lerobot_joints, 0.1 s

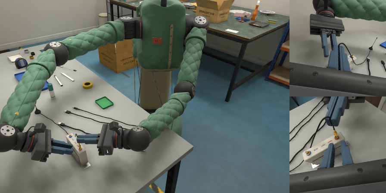R joints 92 44 -103 44 -29 99 -106, 947 -474 91, -23 79 -57, 96 28 0, 16. L joints 63 -17 -33 42 -78 62 -74, 937 -426 130, -10 -99 -5, -99 10 0, 2. Torso joints 524. Camera 1477 -252 689, -82 8 -57, 8 100 2
{"right_j1.pos": 91.9, "right_j2.pos": 43.7, "right_j3.pos": -102.5, "right_j4.pos": 43.8, "right_j5.pos": -28.7, "right_j6.pos": 99.2, "right_j7.pos": -105.9, "right_grip.pos": 15, "left_j1.pos": 63.0, "left_j2.pos": -17.2, "left_j3.pos": -33.0, "left_j4.pos": 42.4, "left_j5.pos": -77.8, "left_j6.pos": 61.7, "left_j7.pos": -74.0, "left_grip.pos": 1, "t1.pos": 523.8}

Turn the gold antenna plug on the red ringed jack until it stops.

{"right_j1.pos": 91.7, "right_j2.pos": 42.0, "right_j3.pos": -102.4, "right_j4.pos": 42.5, "right_j5.pos": -29.4, "right_j6.pos": 102.2, "right_j7.pos": -108.1, "right_grip.pos": 15, "left_j1.pos": 62.9, "left_j2.pos": -17.2, "left_j3.pos": -33.0, "left_j4.pos": 42.5, "left_j5.pos": -77.8, "left_j6.pos": 61.6, "left_j7.pos": -74.0, "left_grip.pos": 3, "t1.pos": 523.8}
